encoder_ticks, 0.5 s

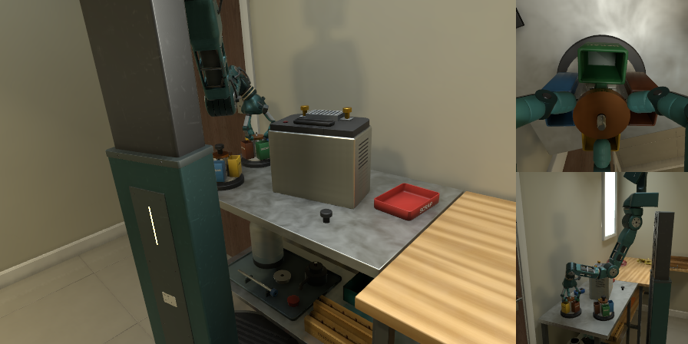R joints -28 19 87 -41 -102 -102, 474 130 105, 0 0 -100, -50 87 0, 56, tips 0 -37 144, 31 18 144, -31 18 144. Torso joints 771. Base. Camera -628 -611 470, 77 52 -36, 53 -84 -9
1731,2268,3041,1584,893,884,56,0,-37,144,31,18,144,-31,18,144,771,0,0,2048

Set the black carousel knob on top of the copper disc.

1729,2262,3110,1564,847,862,50,0,-33,137,29,17,137,-28,17,137,771,0,0,2048
